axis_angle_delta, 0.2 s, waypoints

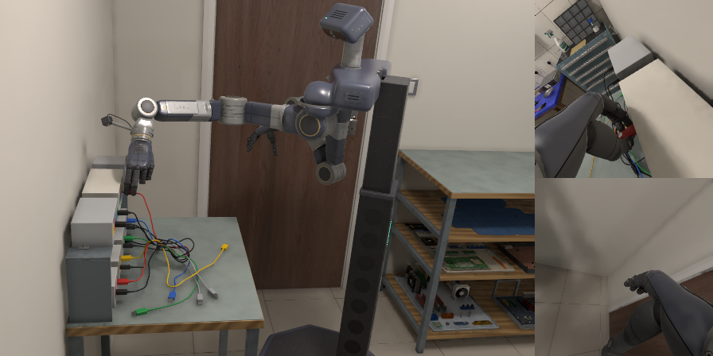R 390 -279 134, 0 0 -100, 100 0 0, 96, tips 15 -12 123, 21 106 124, 4 106 125, -13 107 122, -28 104 102. L 541 496 218, 9 8 -99, 50 -87 -2, 13, tips 14 -33 124, 24 -62 125, 6 -61 125, -10 -43 56, -22 -42 51. Base. Camera -225 1760 834, 26 -90 -36, -95 -30 8

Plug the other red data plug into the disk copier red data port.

right position: 0.0 0.0 0.0
left position: -0.1 -0.1 0.0; rotation: -0.13 -0.09 0.99 6.1; gripper: 0.0; thumb: 0.1 -0.4 -0.1; index: 0.0 0.1 0.0; middle: 0.0 0.4 -0.1; ring: 0.0 0.1 0.3; little: 0.1 0.1 0.3
base: 0.0 0.0 0.0
